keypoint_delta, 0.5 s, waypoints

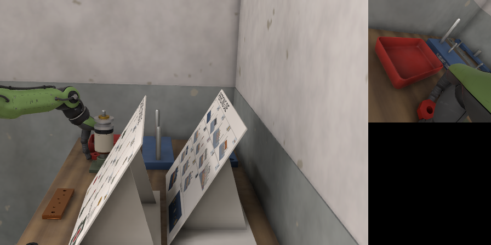R -262 503 1504, 0 100 0, 83 0 56, 20, tips 15 21 124, 15 68 126, 7 45 63, -10 43 56. Base. Camera 518, 1 25 97, 100 -3 0

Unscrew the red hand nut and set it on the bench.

R500500500482500487519500512t500483500i500519500m500499506r500499505 B500500500
